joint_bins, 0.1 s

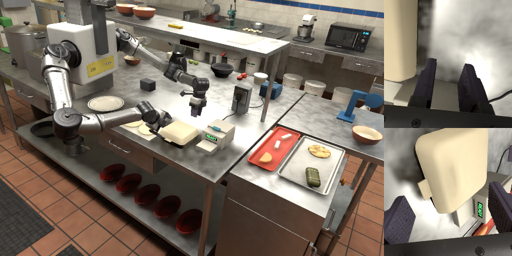R joints 58 41 -75 106 -99 48 -113, 503 -71 128, 14 67 -73, 15 71 69, 94. L joints 52 28 -53 83 62 -97 29, 580 176 104, -3 -14 -99, 20 97 -14, 30. Torso joints 470. Base. Camera 1065 -1109 822, -31 80 -51, 91 40 7

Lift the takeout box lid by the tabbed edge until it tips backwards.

128 128 128 128 128 128 128 255 128 128 128 128 128 128 128 1 128 128 128 128
